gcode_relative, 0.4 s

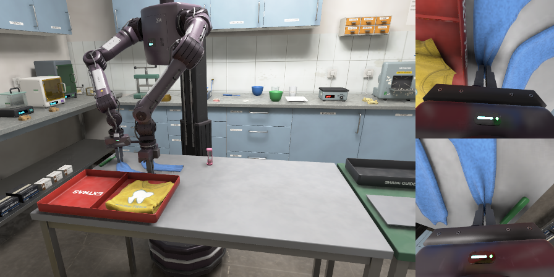R 385 -42 14, 0 1 -100, 91 -41 0, 4. L 382 201 15, 0 0 -100, -86 -51 0, 4. Base. Camera 975 1063 509, -71 -63 -32, -66 75 -2

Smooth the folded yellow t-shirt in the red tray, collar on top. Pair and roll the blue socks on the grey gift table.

T1 G91 G1 X-1.2 Y0.0 Z19.4 A0.0 B0.0 C0.0 S6.4
T2 G91 G1 X-1.3 Y0.5 Z19.8 A0.0 B0.0 C0.0 S5.7
